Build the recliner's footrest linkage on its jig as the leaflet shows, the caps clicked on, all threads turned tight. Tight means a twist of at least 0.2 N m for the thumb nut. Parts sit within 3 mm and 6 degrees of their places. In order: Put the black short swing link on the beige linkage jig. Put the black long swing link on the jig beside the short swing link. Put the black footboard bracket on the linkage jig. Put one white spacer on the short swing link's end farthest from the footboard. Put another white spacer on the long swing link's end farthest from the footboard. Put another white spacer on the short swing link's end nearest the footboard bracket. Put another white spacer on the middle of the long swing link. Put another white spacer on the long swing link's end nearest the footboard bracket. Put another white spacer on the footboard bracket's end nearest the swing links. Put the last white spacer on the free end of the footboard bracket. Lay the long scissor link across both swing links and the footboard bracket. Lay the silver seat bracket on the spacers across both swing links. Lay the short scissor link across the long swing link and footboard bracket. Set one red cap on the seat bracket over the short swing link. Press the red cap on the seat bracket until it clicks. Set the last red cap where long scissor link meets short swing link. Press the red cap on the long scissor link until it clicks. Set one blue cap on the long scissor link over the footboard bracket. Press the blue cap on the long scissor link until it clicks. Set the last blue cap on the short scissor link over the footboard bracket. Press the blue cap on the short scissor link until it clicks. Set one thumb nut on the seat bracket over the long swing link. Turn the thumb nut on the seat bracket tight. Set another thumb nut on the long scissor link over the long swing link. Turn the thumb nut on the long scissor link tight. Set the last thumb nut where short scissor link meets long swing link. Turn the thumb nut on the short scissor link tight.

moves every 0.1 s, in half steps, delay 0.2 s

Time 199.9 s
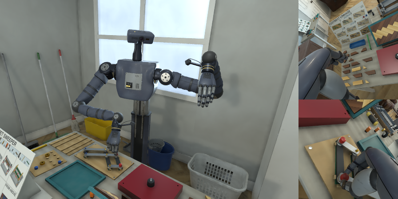C518 R456667488500600500493500400005t515533624i515560626m507544565r490541558l479540553e382613540 L564562451500600500527500596096t515512623i521394624m504394625r487393622l472396602e609567520

hold
Rt501517495i503483494m500500499r499501499l500501499
R500500502t503527489i505473488m500499501r499501500l500501500
R500504502t503525490i505475489r500501500
Rt501508497i501491497m500501500r501500500
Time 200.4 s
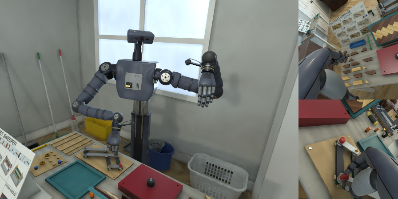C518 R456667488500600500493500400005t515533624i516560626m507545563r490542556l478541551e381613540 L564562451500600500527500596096t515512623i521394624m504394625r487393622l472396602e609567520

Rt500498500i500501500m500501499l500499500
Rt500497500i500503500
Rt500496500i500503500
Rt500496500i499503500
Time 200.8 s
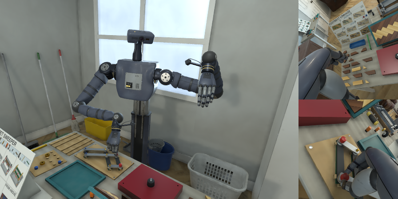C518 R456668488500600500493500400008t515531624i515562626m507545563r491542557l478541552e382613541 L564562451500600500527500596096t515512623i521394624m504394625r487393622l472396602e609567520

Rt500498500i499503500m500500501r500499501l501500501
Ri500502500m500499505r499499502
R498498500m500497506r499499506l501499505
R494486498m499499504r500500504l500499504
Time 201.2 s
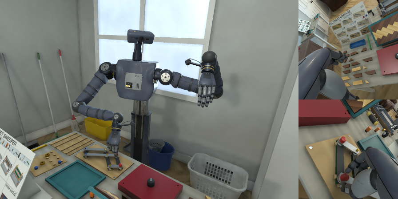C518 R456668488500600500493500400012t515528624i515565626m507545563r491541557l478540552e382613541 L564562451500600500527500596096t515512623i521394624m504394625r487393622l472396602e609567520

R486476496m499498504r500500503
R462474490500504500500m500499504r500500502l500500502
R436480484500508500500e456470510
R416488475500512500500m500500502r500500502e448464518
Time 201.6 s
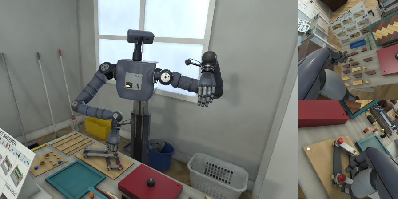C518 R452664487500600500492500400011t515528624i515566626m506542570r490541562l478539557e378611541 L564562451500600500527500596096t515512623i521394624m504394625r487393622l472396602e609567520

R404496471500514500500m500501502r500500502l500500502e446464526
R400500471500514500500r500500502
R398498471500514500500r500500502
R400498471500514500500m500501501l501500501
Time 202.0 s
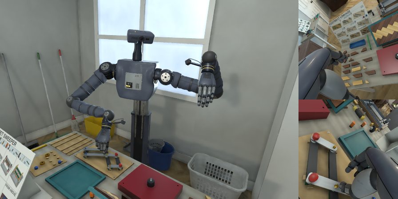C518 R432662481500600500482500402011t515528624i515566626m507542573r490540565l478539559e367603546 L564562451500600500527500596096t515512623i521394624m504394625r487393622l472396602e609567520

R400500471500514500500
R400500471500514500500e466464522
R398500471500514500500e470466520
R398498471500514500500e474470518
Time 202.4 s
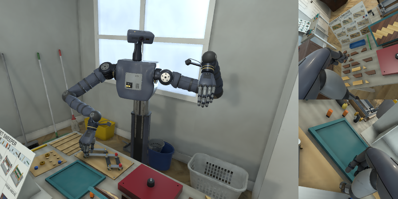C518 R410662474500600500472500404012t515528624i515566626m507543574r490541566l479539560e359596552 L564562451500600500527500596096t515512623i521394624m504394625r487393622l472396602e609567520

R400498471500514500500e480474516
R400498471498514500500e484476512
R400500471498514500500
R400500471500514502500
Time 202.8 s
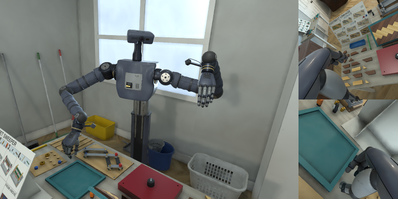C518 R388662468501600500462500408012t515528624i515566626m507543574r490541566l479539560e354590555 L564562451500600500527500596096t515512623i521394624m504394625r487393622l472396602e609567520

R400498471500514502500
R400500471500514500500
R400502471500514500500
R410510475498512500500
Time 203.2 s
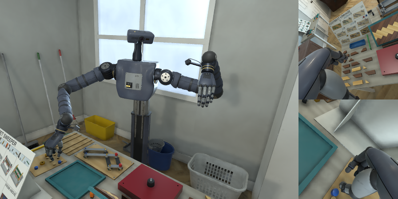C518 R369662462500600500454500411012t515528624i515566626m507543574r490541566l479539560e353587555 L564562451500600500527500596096t515512623i521394624m504394625r487393622l472396602e609567520

R426518479498510500500e504496482
R452524486500508502500e508502482
R476524492500504502500
R492518498
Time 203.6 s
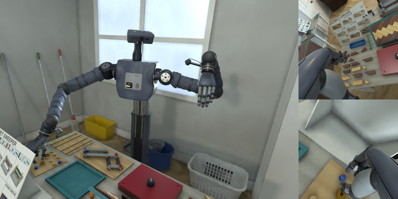C518 R350666457500600500446500416012t515528624i515566626m507543574r490541566l479539560e354587552 L564562451500600500527500596096t515512623i521394624m504394625r487393622l472396602e609567520

hold
hold
hold
R500514502500502500500
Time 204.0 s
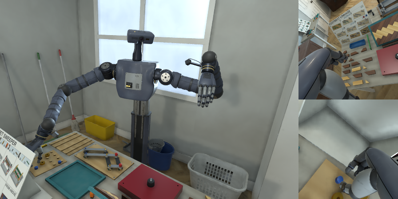C518 R349668456500600500445500416012t515528624i515566626m507543574r490541566l479539560e354588551 L564562451500600500527500596096t515512623i521394624m504394625r487393622l472396602e609567520

R502528502
R502530502
R500524502
R500514500
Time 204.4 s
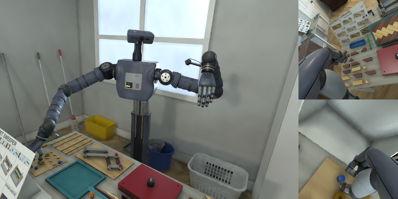C518 R349672457500600500445500417012t515528624i515566626m507543574r490541566l479539560e356590550 L564562451500600500527500596096t515512623i521394624m504394625r487393622l472396602e609567520

R500504500
hold
Rt500504500i500495500
Ri500494500
Rt500504500i500494500
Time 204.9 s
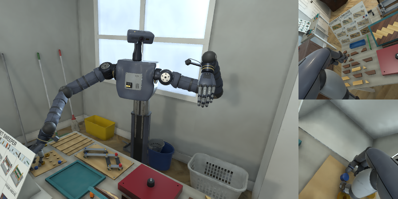C518 R349674457500600500445500417011t515528624i515566626m507543574r490541566l479539560e357591550 L564562451500600500527500596096t515512623i521394624m504394625r487393622l472396602e609567520

Rt500504500i501493500
Rt500504499i501495498l500500499
Rt501508497i502490496m500500498r500500497l500500497
Rt501513496i502487495m500500497
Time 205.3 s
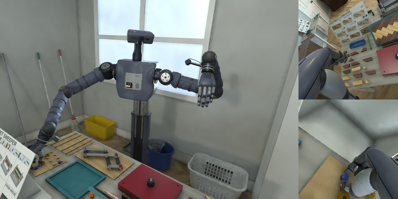C518 R349674457500600500445500417006t515531625i515561627m507543574r490541566l479539560e357591550 L564562451500600500527500596096t515512623i521394624m504394625r487393622l472396602e609567520

Ri502488496m500500497r500500497l501500497
Rt501513496m500500497r500500497l501501498
Rt501509498i501492498m500500497r500500497l501501498
Rt501505499i500496499m500500497r500500497l500500498
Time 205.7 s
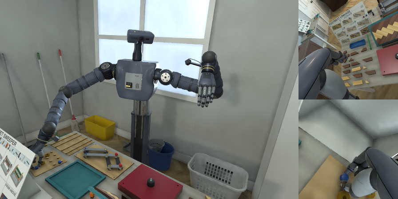C518 R349674457500600500445500417005t515532624i516559625m507544571r490540563l479539556e357591550 L564562451500600500527500596096t515512623i521394624m504394625r487393622l472396602e609567520

R500498500m500500497r500500497l500500498
R500486500m500500497r500501498
R502472500l500501499
R510460504500498500500
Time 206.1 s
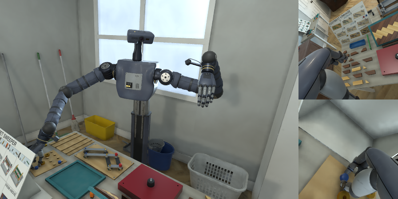C518 R349674457500600500445500417006t515531624i515560626m507544567r490540559l479540554e356591550 L564562451500600500527500596096t515512623i521394624m504394625r487393622l472396602e609567520

R522454512500494500500
R546460524500488500500
R568474535500482500500t501506498i501494498
R582488543500478500500t501508498i501493498r499501499e486488530
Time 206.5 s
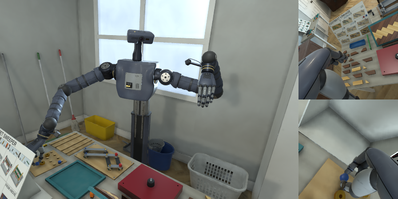C518 R354664459500600500449499414006t515531624i515560626m507544566r490541559l479541553e353587555 L564562451500600500527500596096t515512623i521394624m504394625r487393622l472396602e609567520

R588496545500478500500t501509497i501491497m500501499l500500499
R588498545502478498500t501510497i501490497m500501498r500501498
R590502545502478498500t502511497i502489497r500501498l500501498
R588502545500478500500t502512497i502488496m500500498
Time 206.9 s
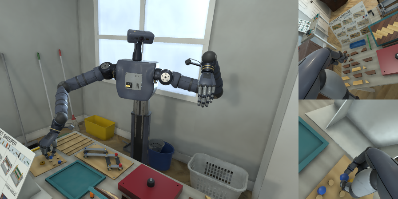C518 R373662469500600500463499407005t515532624i516560625m507545565r490542558l478541552e350586561 L564562451500600500527500596096t515512623i521394624m504394625r487393622l472396602e609567520

R590502545500476500500t501508498i501492497
R590500543502476498500t500505499i500495498
R588500543502478498500m500500501r500500501l500499501e504508500
R580502539500480500500i501495499m499500502e506512498
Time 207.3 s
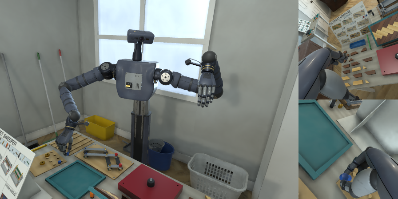C518 R390663478499600500478499402005t516532624i516560625m507545563r490543556l478542551e351588564 L564562451500600500527500596096t515512623i521394624m504394625r487393622l472396602e609567520

R568504535500482500500r500499502l501499502e508514498
R548510526500488500500i501494498e508514496
R528512514m500500501
R514508506500498498500
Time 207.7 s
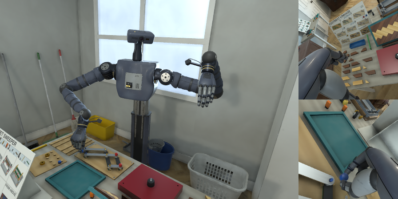C518 R406663486500600500492500400006t515532624i516561626m506545565r490542558l478541553e352590564 L564562451500600500527500596096t515512623i521394624m504394625r487393622l472396602e609567520

hold
hold
hold
hold
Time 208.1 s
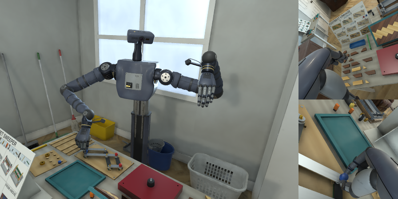C518 R409664487500600499494499400006t515532624i516560625m506544565r490542558l479541553e353591563 L564562451500600500527500596096t515512623i521394624m504394625r487393622l472396602e609567520

R496504498
R494508498502500500500
R496508498
R498508498
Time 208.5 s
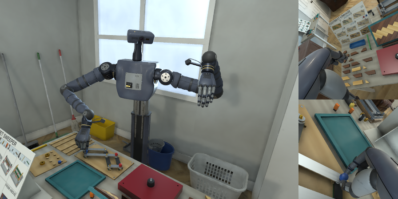C518 R408665487500600500494500400006t515532624i516560625m506544565r490542558l479541553e353591563 L564562451500600500527500596096t515512623i521394624m504394625r487393622l472396602e609567520

R500508500
R502508502
Rt501508498i501494499r500501499l500500499
Ri501493498m500500499l500501499
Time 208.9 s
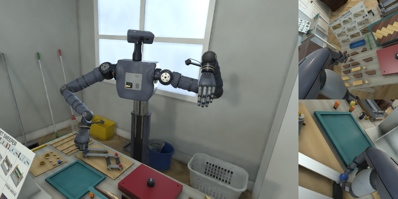C518 R408667487500600500494500400006t515532624i516560625m506544565r490542558l479541553e353592563 L564562451500600500527500596096t515512623i521394624m504394625r487393622l472396602e609567520

Ri501492498r500501498
Rt501508498m500500498l500501499
Rt501506498i501494498m500500499
R500502500t500502499i500498499m500500501r500500501
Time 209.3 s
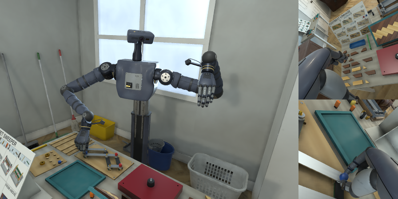C518 R408667487500600500494500400005t515532624i516560625m506544564r490543557l478542552e353592563 L564562451500600500527500596096t515512623i521394624m504394625r487393622l472396602e609567520

R498504500t500499500i500501500m500500501l500499501
R500504500t500498500i500502500
R500502500t500497500i500503500
Ri500503500
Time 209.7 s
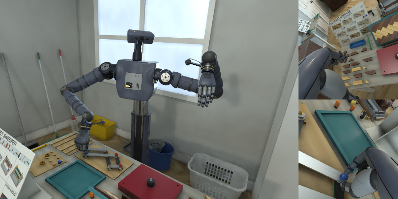C518 R408668487500600500494500400008t515530624i516562625m506545564r490543558l478541552e353593563 L564562451500600500527500596096t515512623i521394624m504394625r487393622l472396602e609567520

Ri500503500m500500502r500499501l501500501
Rm500498504r500498504
R500498500i499501500m500498504r500500504l501498503
R502486500m500498504r500500504l501497503
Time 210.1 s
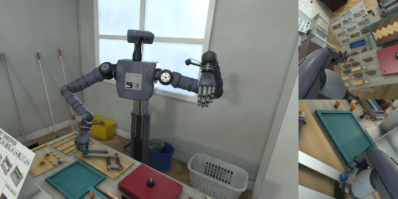C518 R408668487500600500494500400011t515528624i516565625m506544566r490542558l478541553e353593563 L564562451500600500527500596096t515512623i521394624m504394625r487393622l472396602e609567520

R502476500t500503500i500496500m500501506r500499505l500499506
R502480500t500504500i500495500
R500490500i501495500
Rt500503500i501495500
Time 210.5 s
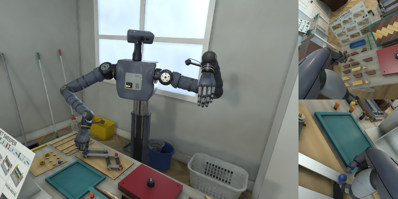C518 R409664486500600500494500400007t515531624i515563626m507543573r490540565l479539559e353591563 L564562451500600500527500596096t515512623i521394624m504394625r487393622l472396602e609567520

R500502500t500503500i501495500
Rt500503500
R500504502t500503500i500498500
R500504502t500501500i500498499
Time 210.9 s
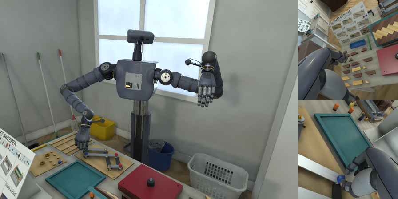C518 R409664486500600500494500400002t515534624i516557626m506544574r490540566l479539560e353591563 L564562451500600500527500596096t515512623i521394624m504394625r487393622l472396602e609567520

R500506500t500507498i501491497m500500499r500500499l500500498
R500510500t500501500i500498500m500500501r499500500l501500500
R500514500t500506498i501494498m500500499r500500499l500500499
R498518502t500504499i500496499m500500497r500500497l500500497
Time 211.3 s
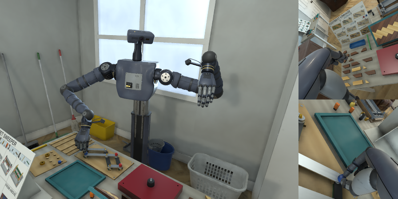C518 R409665486500600500494500400000t515538623i517552624m506544573r490540565l478539559e353592563 L564562451500600500527500596096t515512623i521394624m504394625r487393622l472396602e609567520

R498518504l500500497
R498518504m500500497r500500497
Rm500500497r500501498l500501498
Rm500500497r500501498
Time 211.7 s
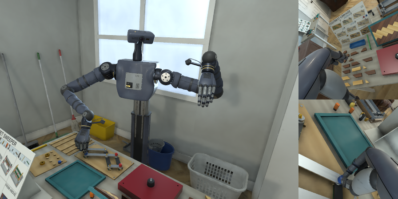C518 R409666486500600499494499400000t515537624i517551624m506544571r490540562l479539556e353592563 L565562451500600500527500596096t515512623i521394624m504394625r487393622l472396602e609567520

Rm500500497r500501498l501501498
Rt500504499i500499499r500500498
R498514506t500503499i500500499r500500499
R498506506t500501500i499503501m500500502r500500502l500500502
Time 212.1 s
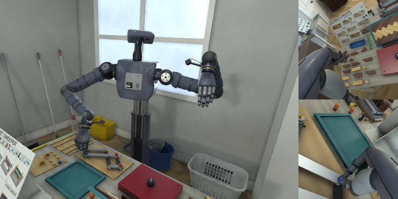C518 R409666486500600499494499400000t515537624i517551624m507544567r490541560l479541554e353592563 L565562451500600500527500596096t515512623i521394624m504394625r487393622l472396602e609567520

R498500504t500492501i499512502m500500505r500499505l500499504
R498496502t500490501i498513501r500500504
R500492500t500490500i499513500m500501503r499500503
R500492500t500496500i499505500m500500502r500500502l500500502
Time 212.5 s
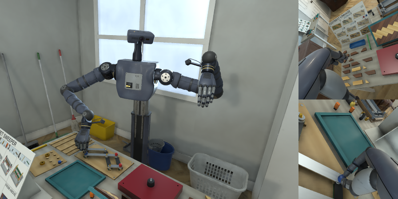C518 R409665487500600500494500400008t515530624i515563625m507544571r490541564l479540558e353592563 L564562451500600500527500596096t515512623i521394624m504394625r487393622l472396602e609567520

R500498500
R500504500m500500502
R500510500m500500501l500499501
R500514500
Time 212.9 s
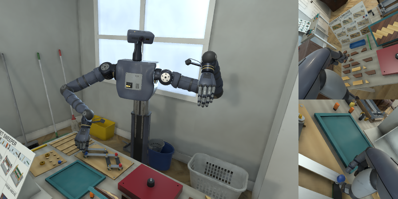C518 R409665487500600500494500400012t515528624i515566626m507544574r490540566l479540559e353592563 L564562451500600500527500596096t515512623i521394624m504394625r487393622l472396602e609567520

R500514500
R500510500
R500506500
hold
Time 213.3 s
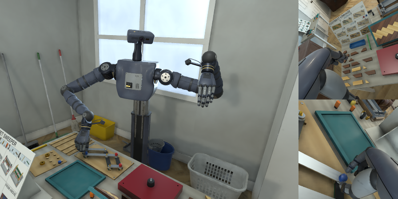C518 R409668487500600500494500400012t515528624i515566626m507544574r490540566l478539560e353593563 L564562451500600500527500596096t515512623i521394624m504394625r487393622l472396602e609567520

hold
Rt500505500i501494500
hold
Rt500505500i501494500
Rt500499500i500494500
